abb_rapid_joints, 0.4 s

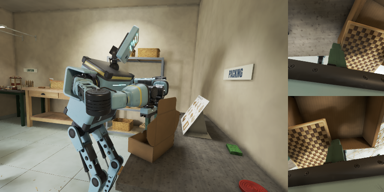R joints 105 37 -80 113 -97 97 -100, 451 -146 114, 0 -1 -100, -9 -100 1, 0. L joints 122 10 -100 94 95 -82 78, 460 -10 113, 0 2 -100, -8 -100 -2, 0. Torso joints 411. Base. Camera 713 -861 391, -38 92 -12, 92 38 5
T_ROB_R: MoveAbsJ [104.7,37.2,-79.8,112.7,-97.3,97.2,-100.5], vmax, fine, tool0;
T_ROB_R: g_MoveTo 0.0;
T_ROB_L: MoveAbsJ [122.0,10.3,-100.4,94.1,95.1,-81.6,78.3], vmax, fine, tool0;
T_ROB_L: g_MoveTo 0.0;
Set_torso [410.8];
Set_base [0.0,0.0,0.0];

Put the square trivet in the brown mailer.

T_ROB_R: MoveAbsJ [102.9,45.3,-78.5,109.8,-98.0,94.8,-103.9], vmax, fine, tool0;
T_ROB_L: MoveAbsJ [118.4,-3.4,-98.7,72.3,94.5,-82.0,62.6], vmax, fine, tool0;
